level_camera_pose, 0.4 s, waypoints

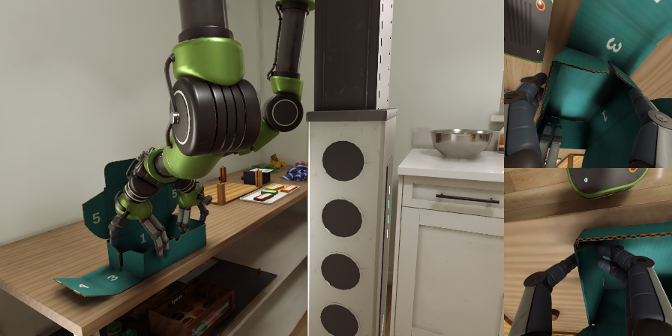R -186 361 916, 4 100 8, -55 9 -83, 21, tips 0 -18 144, 12 20 146, -12 20 146. L -305 335 760, -7 98 19, -98 -10 19, 123, tips 0 71 144, 12 -66 147, -12 -71 145. Base. Camera 407, -1 18 98, 100 3 0
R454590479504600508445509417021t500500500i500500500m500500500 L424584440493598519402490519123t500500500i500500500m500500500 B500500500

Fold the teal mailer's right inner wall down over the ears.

R455593480492599488445485418018i500498500m500498500 L424585440496598519402492520108t500495502m500505502
